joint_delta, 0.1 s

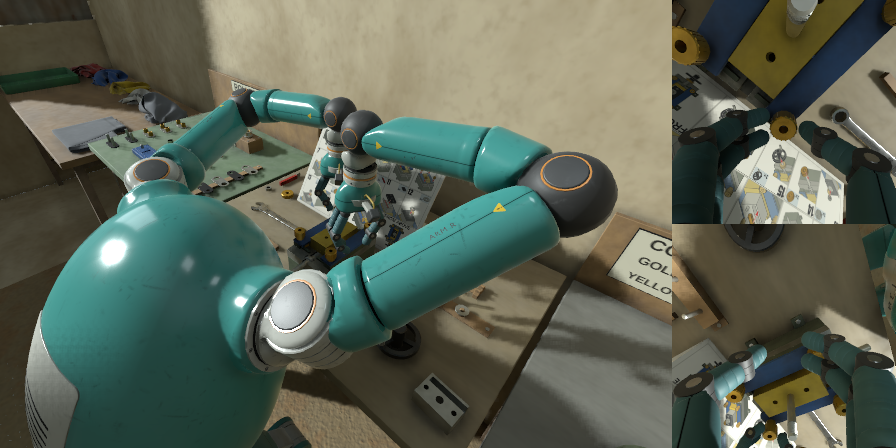R joints 147 69 -85 132 -57 83 117, 322 -102 1001, 1 0 -100, -90 43 0, 32, tips 0 -25 145, 12 24 146, -12 24 146. L joints 122 52 -67 109 -74 97 -144, 431 47 965, -1 -1 -100, -63 77 0, 27, tips 0 22 145, 12 -21 146, -12 -21 146. Torso joints 378. Base. Camera -96 -437 1453, 58 54 -61, 69 -72 2

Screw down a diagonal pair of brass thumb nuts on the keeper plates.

R478491532499495515320501t500499500i500501500m500501500 L530507466499516481756501t500501501i500500500m500499500 T499 B500500500
